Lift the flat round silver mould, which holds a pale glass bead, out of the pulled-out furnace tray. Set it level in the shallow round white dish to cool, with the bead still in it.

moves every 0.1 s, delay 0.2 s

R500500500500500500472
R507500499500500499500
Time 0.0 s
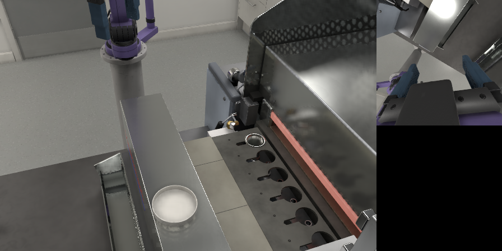C542 R465580418500600500455500411094e453544480

R518501498499499497500
R531504496498498495500
R541508493497498494500
R547513492497498493500
R548518492497498492500
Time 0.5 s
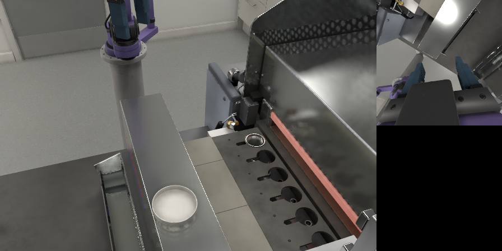C542 R475581416505600498457500410066e455545480

R546522492497498492500
R545525492496498492500
R543527492496498492500
R541529493497498492500
R540532493497498491500
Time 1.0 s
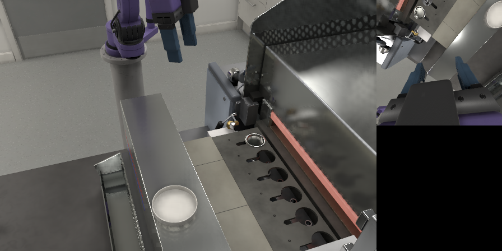C542 R501593412520598492461501408066e462546478

R538534493496498491500
R536535494496497492500
R534536495496497492500
R532538496496498492500
R531540497497498492500
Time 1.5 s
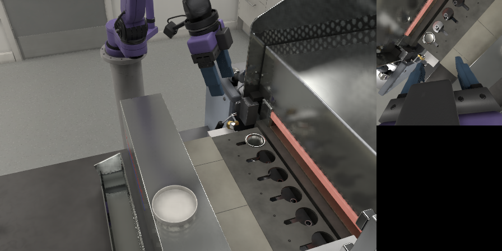C542 R522611409535593488465501406066e469548474

R529540498497498492500
R525539499496498493500
R519533500497498494500
R513525501498499495500
R506515501
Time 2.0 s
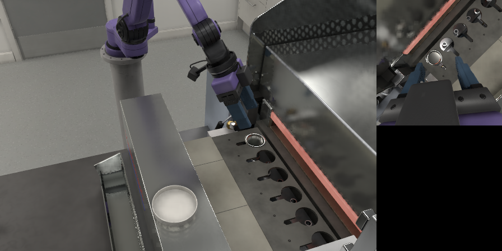C542 R539633408549586484469500405066e477552467

hold
R500500499
hold
hold
R503504501
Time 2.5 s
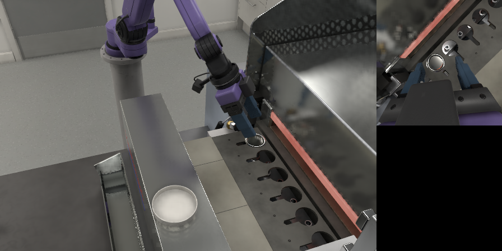C542 R541638408551584484469500405066e479554464

R508511503500499499500
R511517505
R510520505
R509519504499500500500
R506517502
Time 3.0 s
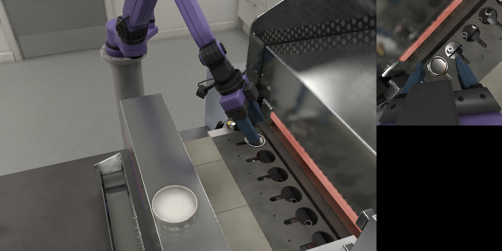C542 R545644409552584484470501405066e482556462

R503514502
R501509501
R500505500
hold
hold
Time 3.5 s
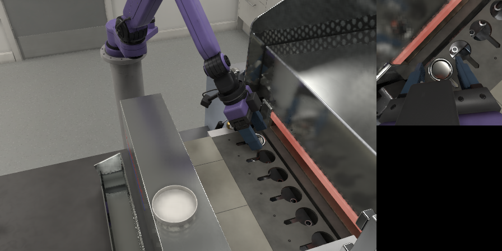C542 R547652411552584483470500405066e485559460

R500500500500500500479
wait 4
R500500500500500500492
hold
hold
R500494499
R499486498500501500500
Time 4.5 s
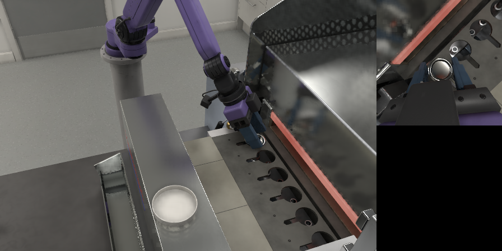C542 R547652410552584483470500405051e485560460

R495477494500502500500
R490471488500503500500
R484468480500503500500
R478469472500504500500
R473473466500504500500
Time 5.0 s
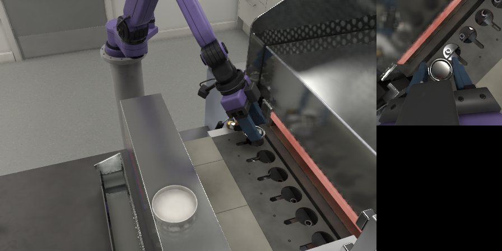C542 R544641407552584482467500406052e482556462

R472478465500504500500
R470483463500504500500
R469486462500504500500
R468489461500504500500
R469492462500504500500
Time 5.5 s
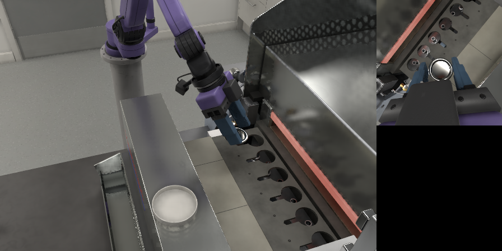C542 R527627385550584478459500409051e472557456

R469495461500504500500
R469497461499504500500
R468500461499504500500
R468502462500504500500
R471505465500504500500
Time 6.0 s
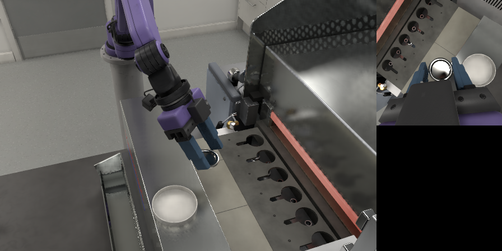C542 R511625365548584474453500412051e467564445

R476508470499504500500
R483510479499503500500
R490509487
R495505494500501500500
hold
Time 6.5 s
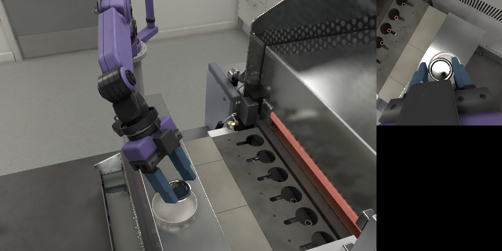C542 R498629350546584472448500415051e461577433

hold
hold
hold
R500507500
R500514500
R500515500
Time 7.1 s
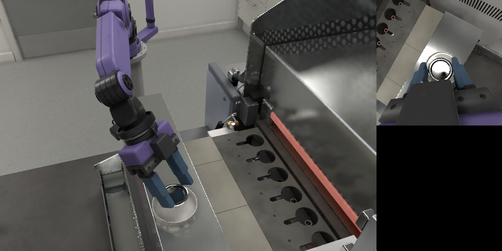C542 R497630349546584471447500415051e460578431

R500513500
R500510501
R500506501
R500502500
hold
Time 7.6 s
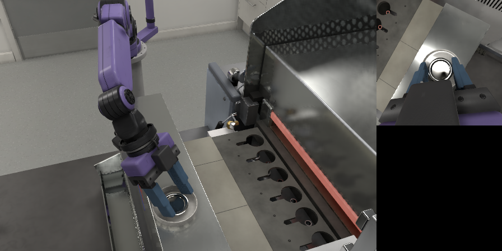C542 R497637349546584471447500415051e460579431

hold
R500501500500500500510
R500501500500500500503
R500498500
R500492500
R499482500500500500540
R498472501
R495465503
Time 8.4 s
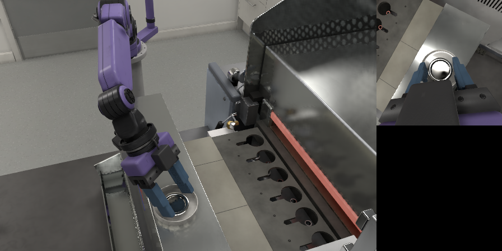C542 R497636349546584471447500415054e460579431

R490464506
R486469508
R486478509
R490488507
R495495503
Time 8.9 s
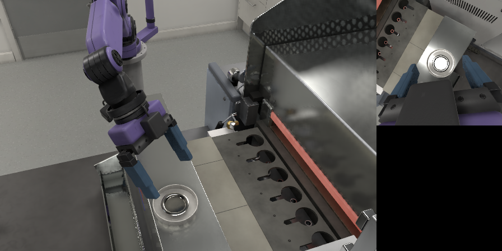C542 R493618351546584471447500415094e458574434

hold
hold
hold
hold
hold
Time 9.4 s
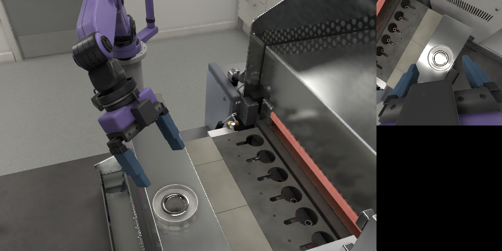C542 R490615353546584471447500415094e456571436

hold
hold
hold
hold
hold
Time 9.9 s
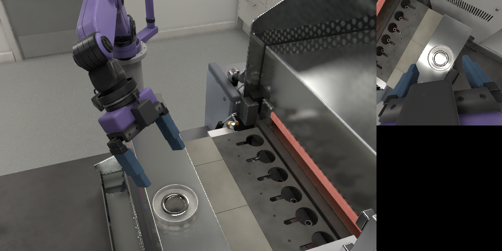C542 R490615353546584471447500415094e456571436

done
